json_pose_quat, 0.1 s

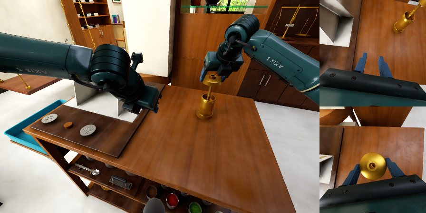R 602 -232 208, 50 -3 -86, -6 -100 0, 73. L 449 20 183, 51 -26 -82, -46 -89 0, 34. Base. Camera 116 -3 441, 79 -3 -61, -3 -100 0
{"right": {"position": [0.602, -0.232, 0.208], "rotation": [0.006, 0.965, -0.028, 0.260], "gripper": 0.073}, "left": {"position": [0.449, 0.020, 0.183], "rotation": [0.071, 0.927, -0.225, 0.292], "gripper": 0.034}, "base": [0.000, 0.000, 0.000]}

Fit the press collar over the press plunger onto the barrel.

{"right": {"position": [0.613, -0.241, 0.204], "rotation": [0.010, 0.965, -0.030, 0.261], "gripper": 0.063}}
